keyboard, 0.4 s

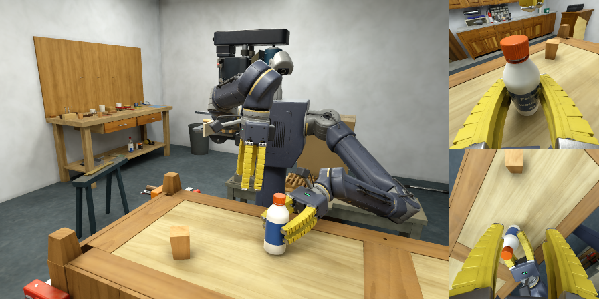R 62 266 666, -8 100 -1, -7 1 100, 75. L 132 381 631, -78 31 -54, -57 0 82, 50. Camera 1502, 0 27 96, 100 -2 0

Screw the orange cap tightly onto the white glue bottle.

R> a47 f8 s10 k1 q26 j3 x1 L> d2 f5 s12 q3 x10
